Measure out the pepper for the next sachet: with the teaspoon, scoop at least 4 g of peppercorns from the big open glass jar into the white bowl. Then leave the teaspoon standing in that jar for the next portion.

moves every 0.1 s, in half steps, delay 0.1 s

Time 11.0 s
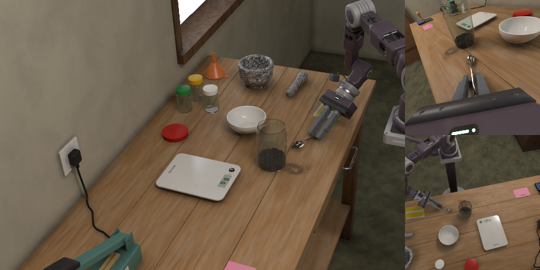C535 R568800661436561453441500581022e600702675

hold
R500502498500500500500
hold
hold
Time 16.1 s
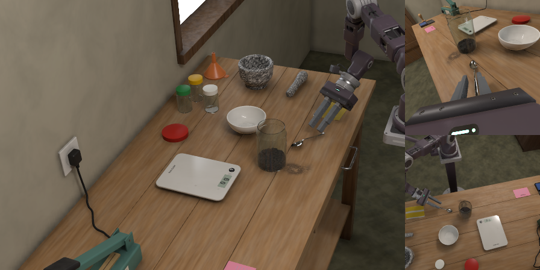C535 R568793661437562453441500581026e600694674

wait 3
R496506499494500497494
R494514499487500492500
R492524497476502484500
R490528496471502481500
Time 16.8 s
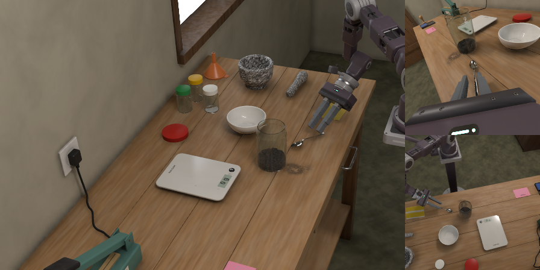C535 R567795661439561450441506580020e598698674

R490530498475502483500
R492528499482500487500
R496522497
R498516498496502497500
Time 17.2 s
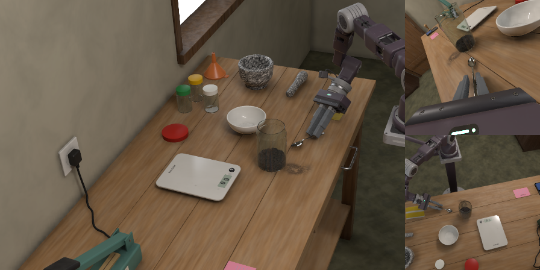C535 R566799660445559440443526578019e594706674

R498518498500502498481
hold
hold
R505498495498498500509
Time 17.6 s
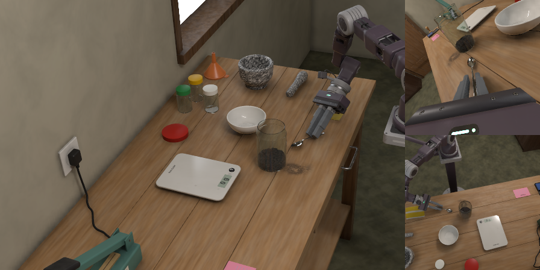C535 R565800661444558441443525578006e595706674

hold
hold
hold
hold
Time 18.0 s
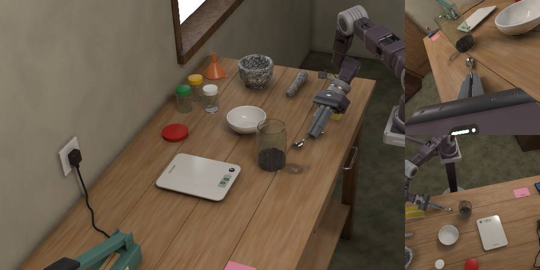C535 R566799660444557440443526578018e595706674

hold
hold
R500500502499494496500
R502502502497490493482
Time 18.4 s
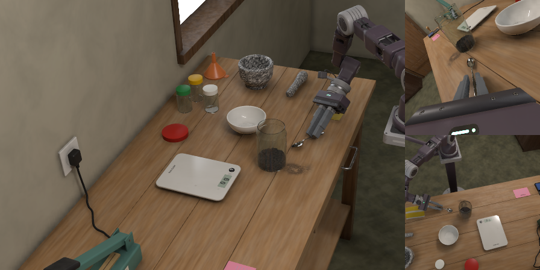C535 R566799661445558440443526578018e594706674

R502502500497490493500
hold
hold
R502500500502502502500
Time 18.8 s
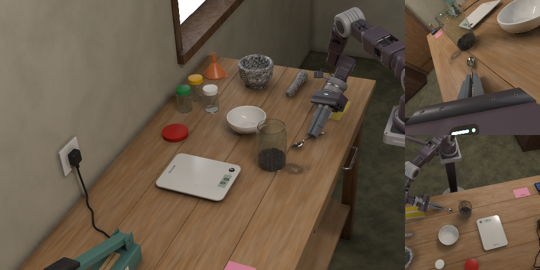C535 R566799661450558436440529574006e593708673

R502500500509502506500
R500502500516504511500
R500502500522504516500
R500502500525506519500
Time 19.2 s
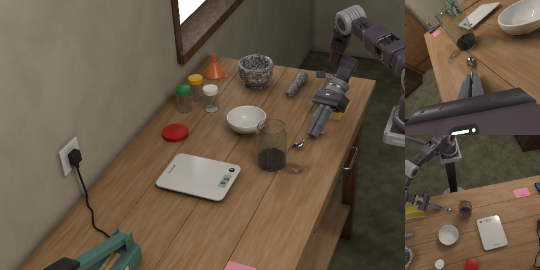C535 R566799661446560442440521577006e595704674

R500502500525506519500
R500502500522504514510
R500500500513502508507
R500500500506500503500
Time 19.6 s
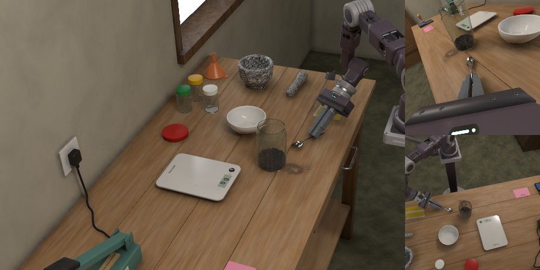C535 R566799661437562453441501581006e600700675

hold
R500502500
R498506500
R498508500
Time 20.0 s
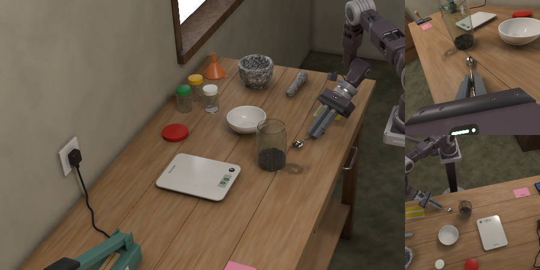C535 R566800661436562454441500581013e600700675

R500506500
hold
hold
R500502500500500500487
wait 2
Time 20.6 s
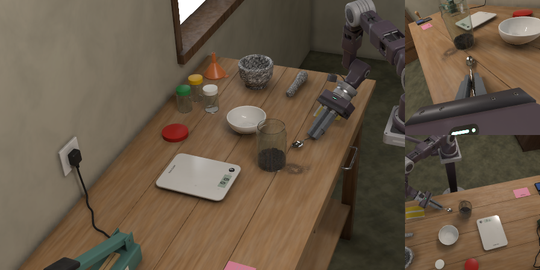C535 R566800661436561454441500581013e600701675

hold
hold
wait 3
R500486500
R500466500502500498500
